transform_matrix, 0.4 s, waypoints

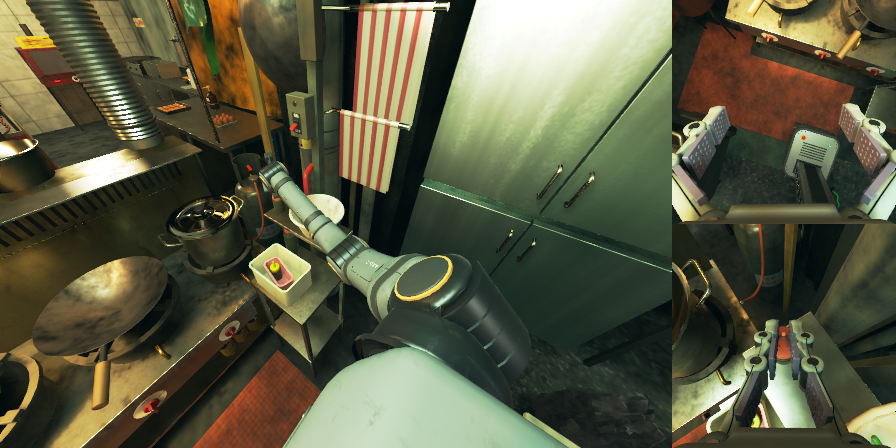R 713 -498 340, 61 -41 -68, -56 -83 0, 10. L 424 345 546, 41 15 -90, 31 -95 -2, 106. Camera 102 -66 823, 44 -59 -68, -80 -60 0
right matrix: 0.565 -0.557 0.609 0.713 -0.382 -0.831 -0.405 -0.498 0.731 -0.004 -0.682 0.340; gripper: 0.010
left matrix: 0.858 0.312 0.408 0.424 0.275 -0.950 0.149 0.345 0.434 -0.016 -0.901 0.546; gripper: 0.106

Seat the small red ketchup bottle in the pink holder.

right matrix: 0.565 -0.557 0.609 0.681 -0.382 -0.831 -0.406 -0.463 0.731 -0.003 -0.682 0.368; gripper: 0.000
left matrix: 0.858 0.312 0.408 0.424 0.275 -0.950 0.149 0.345 0.434 -0.015 -0.901 0.546
